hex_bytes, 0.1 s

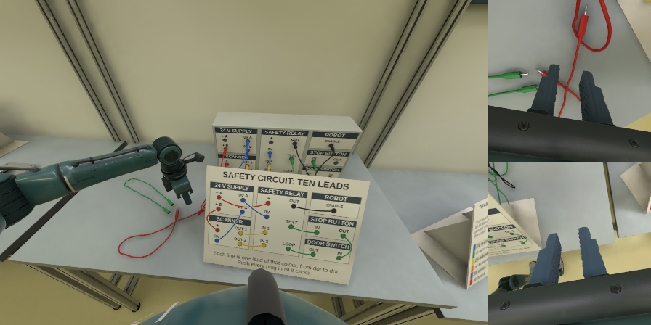R 441 224 186, 4 91 42, 100 -1 -7, 22. L -199 489 391, 4 100 3, 50 1 -87, 25. Base. Head 5 40. Camera 585, 0 64 77, 100 0 0

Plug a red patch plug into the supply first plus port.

800800800800800800CC17FB806822800800800C6A800800800800800
